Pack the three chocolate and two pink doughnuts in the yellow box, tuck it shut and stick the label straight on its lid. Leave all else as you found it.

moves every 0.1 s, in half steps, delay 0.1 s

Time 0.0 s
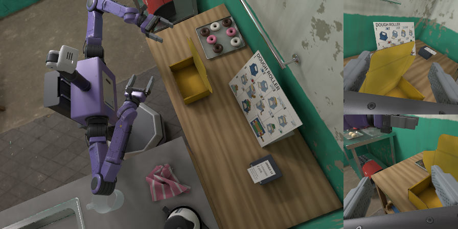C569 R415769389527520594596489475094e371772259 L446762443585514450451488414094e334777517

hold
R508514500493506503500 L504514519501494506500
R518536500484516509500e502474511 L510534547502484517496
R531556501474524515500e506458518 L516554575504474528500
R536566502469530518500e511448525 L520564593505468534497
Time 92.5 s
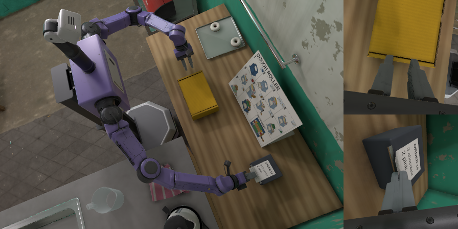C569 R545827273577558526553419523000e427760272 L467814419516588456406500466026e393782494

R493396513
R472406535500500502500 L498498502
R453430561500502502500
R435466588499502504500
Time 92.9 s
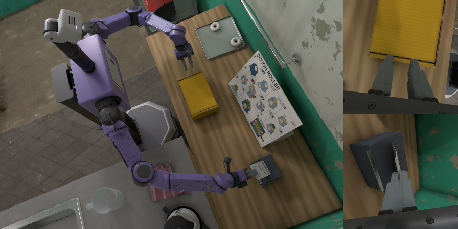C569 R542813277577559525554419523000e420755267 L467814419516588456406500466026e393782494

R425488606499502504500
R418500617499502504500
R415502622
R412504624500502502500
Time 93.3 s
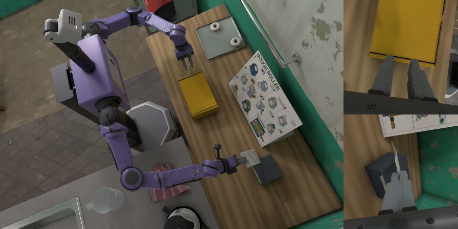C569 R531812291576561524556421523000e412755263 L467814419516588456406500466026e393782494

R412506624
R412508624500502498500e476498490
R415506622503502495500
R415506622504502491500
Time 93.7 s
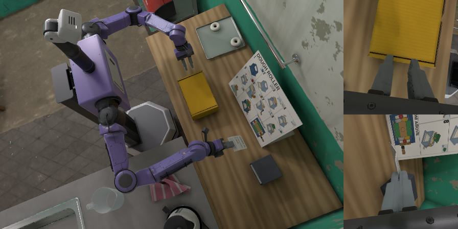C569 R518812311576561523556421523000e405755261 L467814419516588456406500466026e393782494

R417504623505502487500
R417502623506502483500
R419500623509502477500
R419500623510502474500
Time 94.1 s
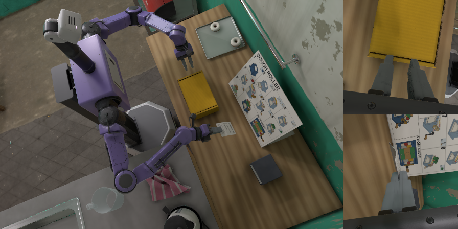C569 R504814330580555523551417520000e404756261 L467814419516588456406500466026e393782494

R419498623513502468500
R419496623514502466500
R419494623515502462500 L503500495500502500494
R419494623515502462500e632526579 L520502468
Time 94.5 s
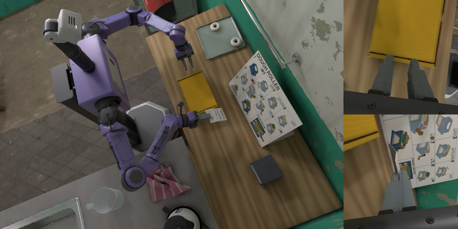C569 R490814351589538525535407514000e417757266 L467813419516588456406500466020e393782494

R417494623515502462500 L537504435500502500494
R414500624514502464500 L552508405
R415508622513502468500 L559508393500500500495
R416524618 L560508389e562494399
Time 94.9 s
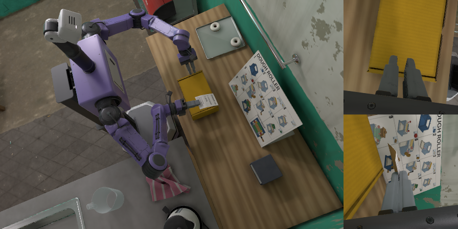C569 R479813368595520526518402508000e434761278 L473814410515588455406500467008e399782488

R420534607507500487500e564592640 L557506396e555492396
R441530577 L540504423
R466520541502500498500
hold
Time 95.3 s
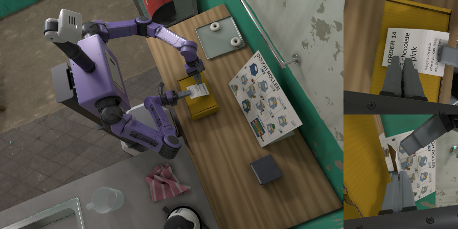C569 R467818384596511526510401504000e447774300 L481815394515588455406500467008e408780472

hold
hold
L500500500500500500500
hold
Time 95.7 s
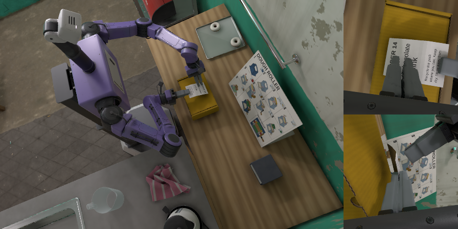C569 R466818385596511526511401504000e447776303 L482815393516588455406500467008e409780470

R498512498 L508514492
R497538493500500498500 L520540476
R495554493 L526562467
R497556493 L524570467
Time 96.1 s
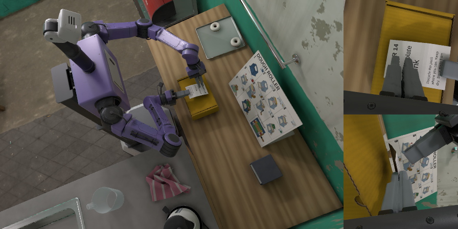C569 R466821385596511526510401504000e447777303 L483818391516588455406500467008e409780469

R499542496 L517564477
L509552490
L502538498
R498502502 L500522500
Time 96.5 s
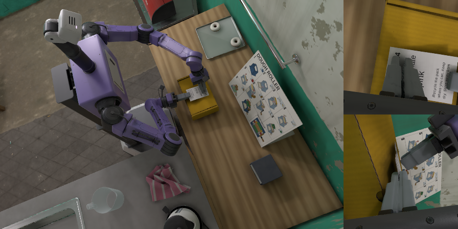C569 R466827384596510526510401503000e446780305 L486828388515588456406500467008e410783462

hold
L500508500502500500500
hold
hold
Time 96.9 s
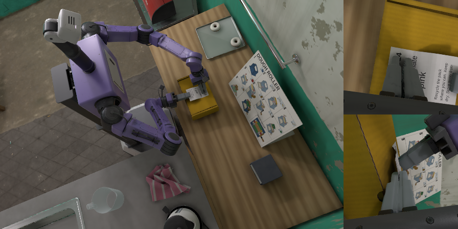C569 R466828384596510526510401504000e447780305 L486830388516588456406500467008e410784462

R500492500500500500514
R500488500 L500506500
R500486500
R496492499 L500504500
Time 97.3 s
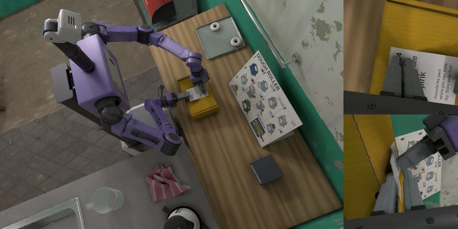C569 R466826384596511526510401504014e447780305 L486830388516588456406500467008e410784462

R477494491 L500494500
R462496477500500502503 L498484500
R477494456498500508500 L485478494
R512488437495500513505 L466478488
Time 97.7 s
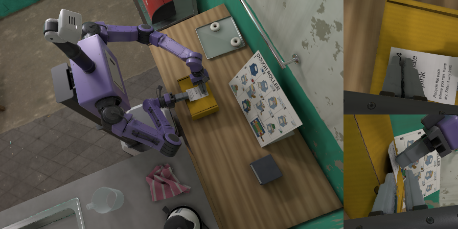C569 R462826383596511526511401504017e446780304 L486829388515589456406500467008e410784462

R553482420494500517500e475416404 L451490483
R580478412491500521504e453402381 L447504480
R593478406492500525500 L460518485
R596476405492500527505 L476526490
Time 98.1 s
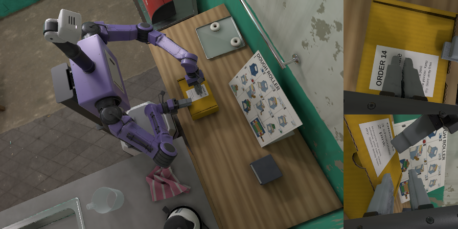C569 R470823370594521526519402508026e443770291 L479827385516589456406500467008e408785465

R596476403492500527500 L490524498
R594476404492500527504 L496512499
R596478405492500527500 L500494500
R596478405492500527505 L496482499e500500500
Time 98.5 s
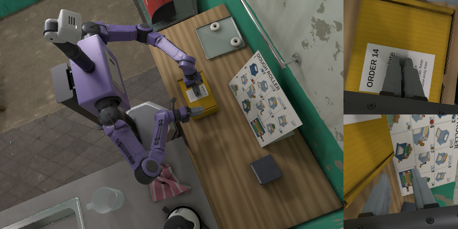C569 R485819355590535524533407512035e427758272 L477830385516588456406500467008e407787466

R596478403492500527500 L481476494
R590476410492500525500 L464478488
R564480435 L453490483
R535486463498500510500 L451504483
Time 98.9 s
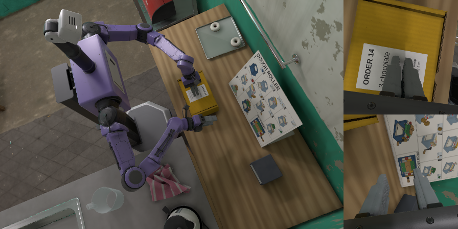C569 R501816339584550522547413517040e410757263 L473827383516589456406500467008e406787467

R513496487 L464518488
R502500498 L479528493
L492526498
hold
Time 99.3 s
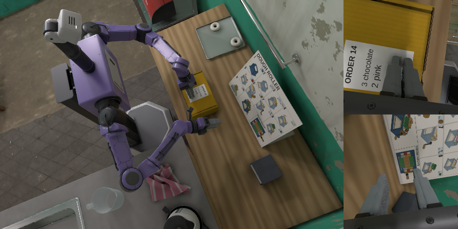C569 R503815337583551522549414517040e410757263 L468829381516589456406500467008e405789468

hold
hold
hold
L500488502
L499468504
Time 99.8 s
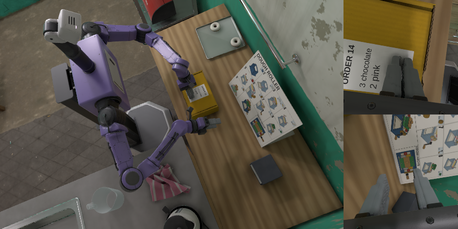C569 R503815337583551521549414517040e410757263 L468830381516588456406500467008e404790468

L498436510
L496408518500500500511
L495394532e509458533
L494390546500500500516
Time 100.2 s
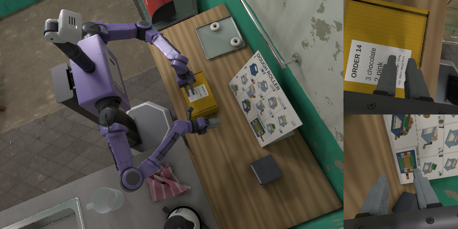C569 R503815337583551522549414517040e410757263 L468821383516589456406500467019e406786470

L496390561
L498392571500500500516
L499394578
L499402576
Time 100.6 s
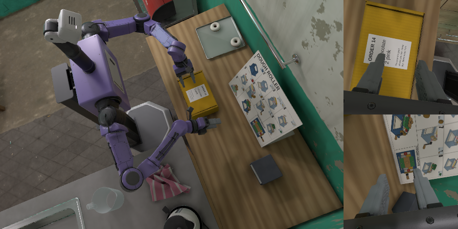C569 R503815337583551522549414517040e410757263 L467803392516588456406501467050e407779477

L498430555
L499460531
hold
hold
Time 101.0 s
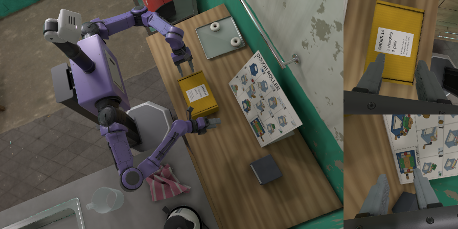C569 R503815337583551521549414517040e410757263 L467793401516588456406500467050e406772484

hold
L500500502
hold
hold
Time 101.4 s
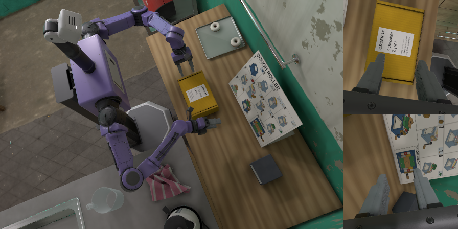C569 R503815337583551521549414517040e410757263 L467792401516588456406500467050e406772484

hold
hold
hold
hold
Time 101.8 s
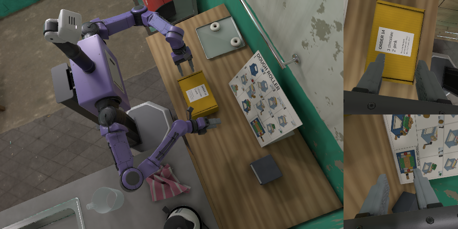C569 R503815337583551521549414517040e410757263 L467792401516588456406500467050e406772484

hold
hold
hold
hold
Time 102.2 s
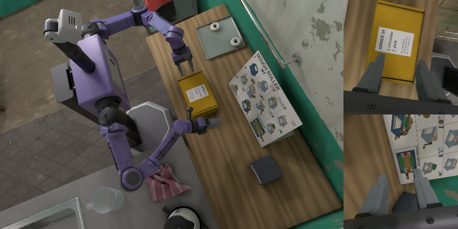C569 R503815337583551521549414517040e410757263 L467792401516588456406500467050e406772484

done
